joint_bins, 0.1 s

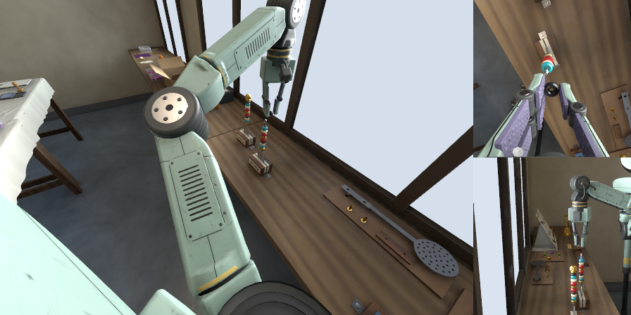R joints -60 113 73 71 72 113 126, 740 201 1070, -1 -1 -100, 59 -81 0, 19. Torso joints 601. Base. Camera 228 41 1336, 64 36 -68, 49 -87 0

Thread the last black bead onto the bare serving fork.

128 128 128 125 129 128 131 23 128 128 128 128
